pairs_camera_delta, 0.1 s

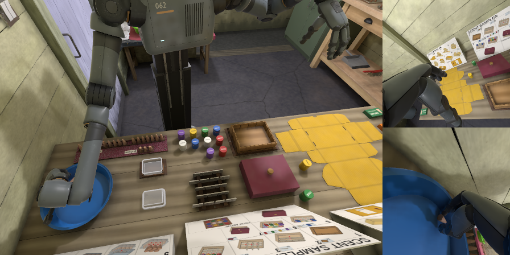R -488 219 730, 7 26 96, -91 -38 17, 9, tips 17 28 124, 25 64 125, 6 44 75, -13 40 67. L 443 -281 636, 1 63 78, -50 -67 55, 96, tips 17 13 122, 29 -106 123, 6 -107 125, -18 -107 121. Base. Camera 1551, -1 -62 -78

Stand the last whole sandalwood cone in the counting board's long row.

R: position x=+0 y=+3 z=+4 grip=+1 thumb thumb_x=+0 thumb_y=+0 thumb_z=+0 index index_x=+1 index_y=+1 index_z=+0 middle middle_x=+0 middle_y=+0 middle_z=+0 ring ring_x=+0 ring_y=+0 ring_z=+0 | L: position x=+0 y=+0 z=+0 | base forward=+0 left=+0 turn_left=+0.0
